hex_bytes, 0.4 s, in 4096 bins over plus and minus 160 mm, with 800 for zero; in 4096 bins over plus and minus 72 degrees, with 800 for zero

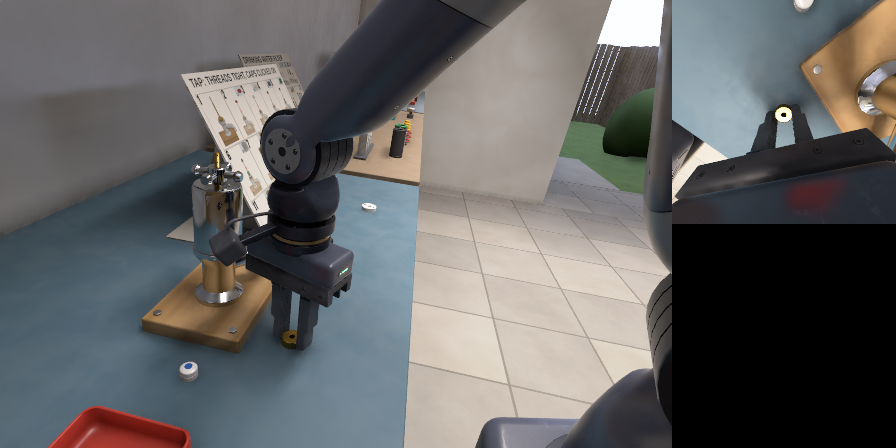R -17 318 380, 0 100 0, -85 0 53, 23. Camera 1194, 4 42 91, 99 -11 0

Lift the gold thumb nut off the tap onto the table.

7FC80B80B7FC801804ABD
